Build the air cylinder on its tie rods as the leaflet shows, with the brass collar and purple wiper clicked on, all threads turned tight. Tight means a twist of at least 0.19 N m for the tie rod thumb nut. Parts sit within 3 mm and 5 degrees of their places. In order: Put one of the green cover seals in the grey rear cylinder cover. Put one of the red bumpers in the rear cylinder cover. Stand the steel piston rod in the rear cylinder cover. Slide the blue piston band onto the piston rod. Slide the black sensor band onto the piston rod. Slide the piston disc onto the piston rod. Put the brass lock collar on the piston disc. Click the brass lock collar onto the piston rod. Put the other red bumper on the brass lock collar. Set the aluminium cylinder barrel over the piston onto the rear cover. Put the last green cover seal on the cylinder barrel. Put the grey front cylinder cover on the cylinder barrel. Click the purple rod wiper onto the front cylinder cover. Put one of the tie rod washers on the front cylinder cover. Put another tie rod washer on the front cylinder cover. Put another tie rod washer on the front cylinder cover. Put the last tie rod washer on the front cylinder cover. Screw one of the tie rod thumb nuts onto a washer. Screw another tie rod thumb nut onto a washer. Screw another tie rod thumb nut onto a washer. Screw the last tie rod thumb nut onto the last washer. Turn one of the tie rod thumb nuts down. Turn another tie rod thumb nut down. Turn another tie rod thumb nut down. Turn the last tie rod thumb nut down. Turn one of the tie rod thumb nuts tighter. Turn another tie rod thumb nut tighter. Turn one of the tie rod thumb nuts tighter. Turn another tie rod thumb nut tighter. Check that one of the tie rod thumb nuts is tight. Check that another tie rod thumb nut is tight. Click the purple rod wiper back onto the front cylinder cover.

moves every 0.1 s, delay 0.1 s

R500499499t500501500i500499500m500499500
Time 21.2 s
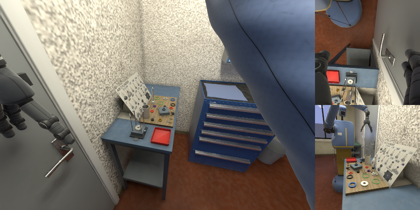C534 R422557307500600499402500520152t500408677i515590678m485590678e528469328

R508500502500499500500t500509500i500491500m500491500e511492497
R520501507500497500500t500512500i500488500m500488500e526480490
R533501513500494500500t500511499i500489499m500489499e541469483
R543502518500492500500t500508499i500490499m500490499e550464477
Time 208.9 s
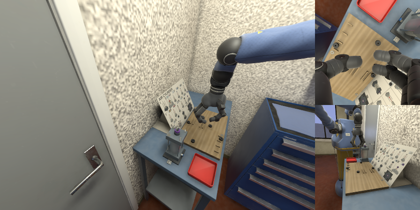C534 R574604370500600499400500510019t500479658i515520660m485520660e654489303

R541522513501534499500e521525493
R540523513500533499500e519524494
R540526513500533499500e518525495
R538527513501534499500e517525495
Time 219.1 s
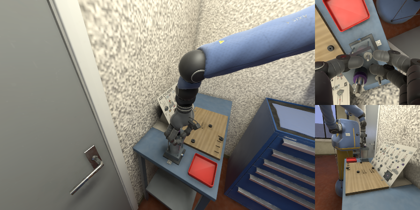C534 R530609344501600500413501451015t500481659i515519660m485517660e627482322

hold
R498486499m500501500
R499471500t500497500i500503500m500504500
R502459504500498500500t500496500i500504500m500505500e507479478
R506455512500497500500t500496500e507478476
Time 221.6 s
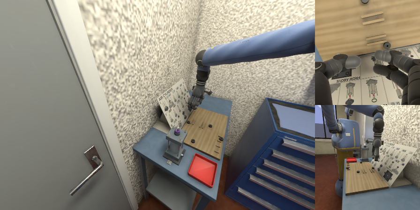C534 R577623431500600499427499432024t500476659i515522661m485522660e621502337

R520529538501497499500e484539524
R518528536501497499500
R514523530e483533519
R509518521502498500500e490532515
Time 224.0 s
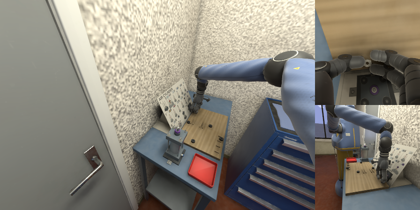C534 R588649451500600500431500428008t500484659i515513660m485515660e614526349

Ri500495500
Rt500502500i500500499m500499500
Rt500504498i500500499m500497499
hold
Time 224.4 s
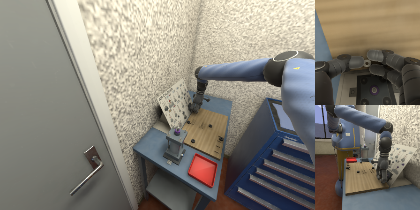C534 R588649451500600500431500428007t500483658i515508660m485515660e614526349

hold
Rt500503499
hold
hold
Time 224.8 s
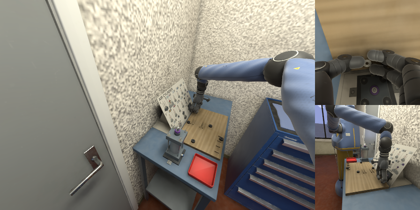C534 R588649451500600500431500428006t500483658i515509659m485515660e614526349

R499494499
R498488497500499500500
R494479487500495500500
R489472476500491500500
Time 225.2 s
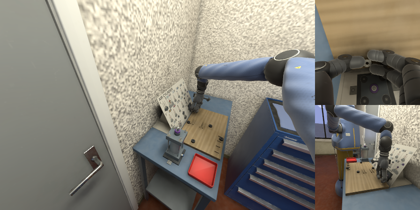C534 R588647451500600500431500427006t500484659i515509659m485515660e614525348

R483470465500487500500
R479473458500485500500e518471482
R478476455500483500500
R477476454499483500500
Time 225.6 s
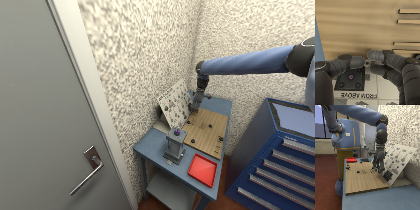C534 R582636438500600501445501417006t500484659i515509659m485515660e622513341

R478477454498483500500
R477476454498483500500
R477477454499483500500e509477483
R477477454499483500500e507477483
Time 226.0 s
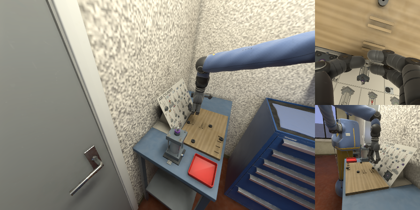C534 R573627419501600501467501405006t500484659i515509659m485515660e630502332

R477476454499483500500e507479483
R477476454498482500500m500495498e506481484
R478477454498482500500e505481485
R478478454498483500500e504482485
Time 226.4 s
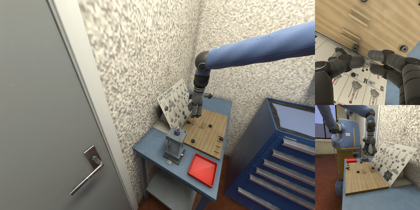C534 R562616398501600501496502400006t500484659i515509659m485515660e634489322

R477477454499483500500e503482485
R476477454499483500500e502483485
R476478454498483500500e501483486
R477478454498483500500e500483486
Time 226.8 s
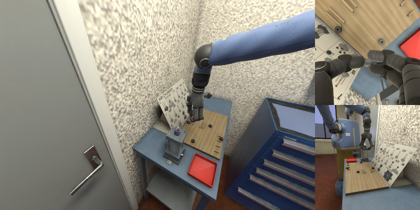C534 R554608381501600502518502402006t500484659i515509659m485515660e634482317

R477478455498483500500e500483486
R478480456499484500500e499485488
R482485464499487500500e499489491
R486489473498490500500e500493494
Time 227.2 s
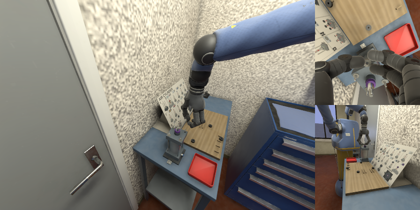C534 R545599362501600502541501409006t500484659i515509659m485515660e634474311

R491494486e500498498
hold
hold
R499499499
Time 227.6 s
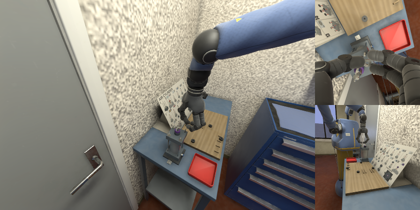C534 R542596355501600500549500413006t500484659i515509659m485515660e633472309

hold
hold
hold
R498499498
hold
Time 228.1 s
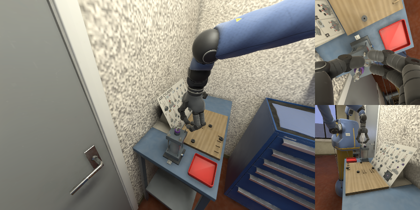C534 R542596355500600500549500413006t500484659i515509659m485515660e633472309

hold
hold
R498509503
R497518506
R497520505500499500500
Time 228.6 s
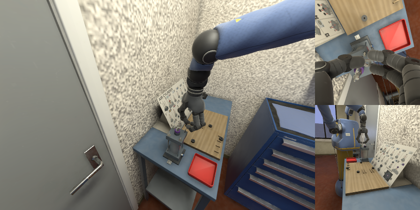C534 R541598355500600500549500413006t500484659i515509659m485515660e633473310

R497514501
R498509498
R499505498
R499502499
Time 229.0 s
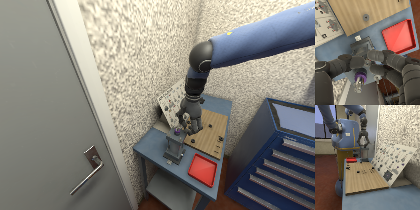C534 R541605356500600500550500413006t500484659i515509659m485515660e632477314

hold
hold
R499506499t500504499i500498499m500494497e501503502
R499512499e501506505
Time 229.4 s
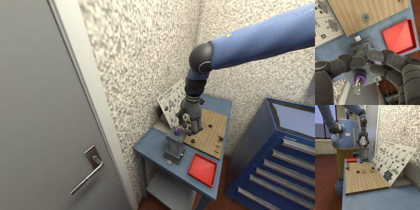C534 R541606357500600500550500413005t500485658i515509659m485515660e632477315

R498510499t500501500i500499500m500499500
Rt500498500i500502500m500503501
Rt500496500i500504501m500505501
Rt500495500i500505500m500506500
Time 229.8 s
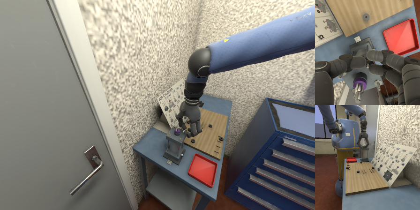C534 R541609356500600500550500413005t500484658i515508658m485514660e632478316

R499499499i500507501m500503500
Ri500507501
hold
Rt500500501
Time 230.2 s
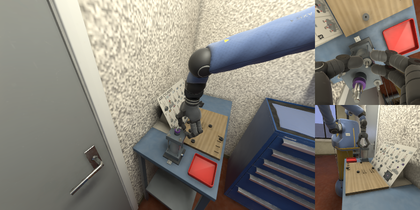C534 R541609357500600500550500413014t500480658i515516660m485518660e632479316

hold
hold
R499487499
R501476501500502500500
R512479509501512500500
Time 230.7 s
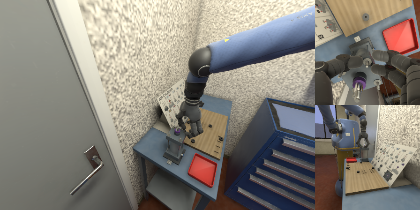C534 R541608356500600500550500413015t500480659i515518660m485518660e632478315

R525492517500523500500t500496500i500504500m500504500e518505490
R531511522500529500500t500494500i500507500m500506500e520516497
R529527523500530500500m500506500e518525505
R524538519500530500500e516531511
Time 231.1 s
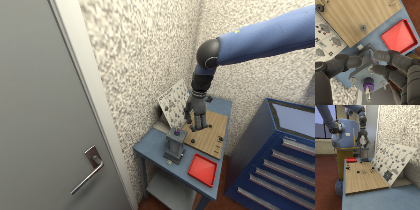C534 R552606364500600500518500402024t500476659i515522660m485522660e640482313

R518542514501530500500e513533514
R512545508501530500500e510535516
R507545505501528500500e508535516
R503538502501524500500e504530514
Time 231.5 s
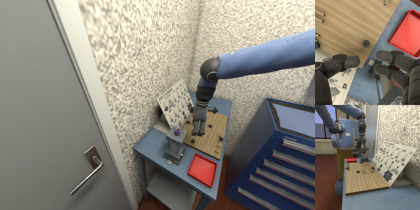C534 R559625370499600499474499403028t500474659i515525660m485525660e644496318

R501529500501518500500
R500515499501510500500
hold
hold
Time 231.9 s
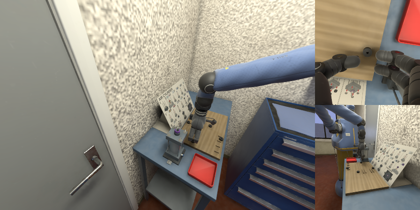C534 R560635370500600500453500412028t500474659i515525660m485525660e644501321

hold
hold
R499499500
R499499501
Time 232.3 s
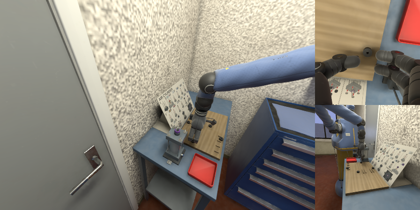C534 R560635370500600500454500411028t500474659i515525660m485525660e645501321

R499499501
R499499500
hold
hold
R500511499
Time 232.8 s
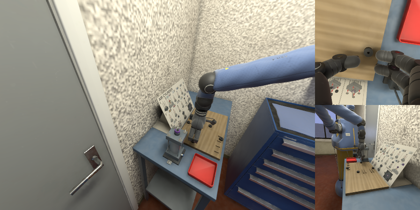C534 R560635371500600500454500411028t500474659i515525660m485525660e644501321

R500523499500500499500
R500525499
R499518500
R499509499
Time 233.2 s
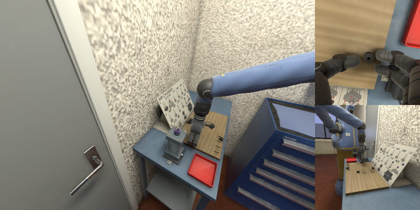C534 R561645371500600500454500411028t500474659i515525660m485525660e644508325

hold
hold
Rt500506500i500496500m500495500
Rt500507500i500495500
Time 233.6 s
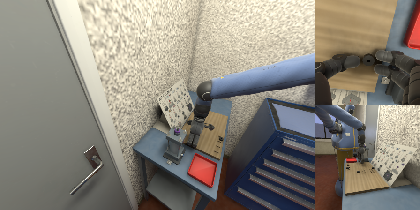C534 R561646371500600500454500411026t500476659i515524660m485524660e644508325

Ri500495500m500495500
Rt500503500i500495500m500495500
Rt500502500i500495500m500495500
Rt500502500i500495500m500495500
